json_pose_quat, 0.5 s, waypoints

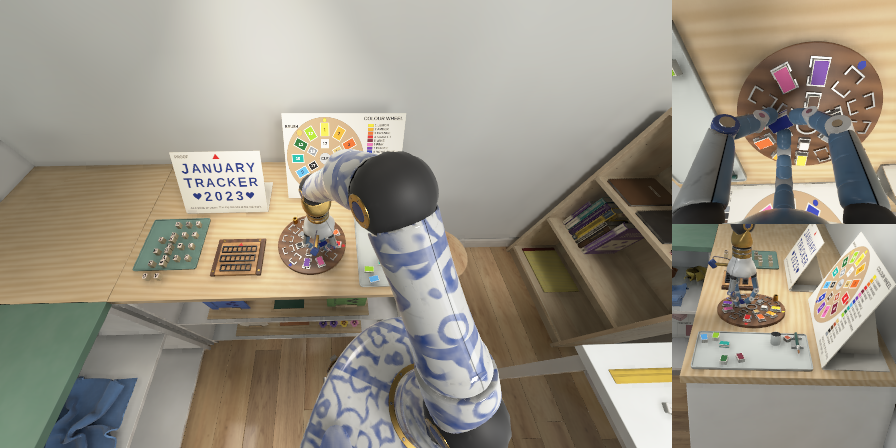R 353 374 60, 0 -1 -100, 20 98 -1, 18, tips 0 -17 146, 13 8 145, -16 9 145. Base. Camera 6 179 745, 52 22 -82, 39 -92 0
{"arm": {"position": [0.353, 0.374, 0.060], "rotation": [0.000, -0.102, -0.995, 0.007], "gripper": 0.018, "thumb": [0.000, -0.017, 0.146], "index": [0.013, 0.008, 0.145], "middle": [-0.016, 0.009, 0.145]}, "base": [0.000, 0.000, 0.000]}

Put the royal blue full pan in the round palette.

{"arm": {"position": [0.292, 0.440, 0.052], "rotation": [0.001, 0.118, -0.993, 0.003], "gripper": 0.003, "thumb": [0.000, -0.012, 0.144], "index": [0.011, 0.006, 0.144], "middle": [-0.010, 0.004, 0.142]}}
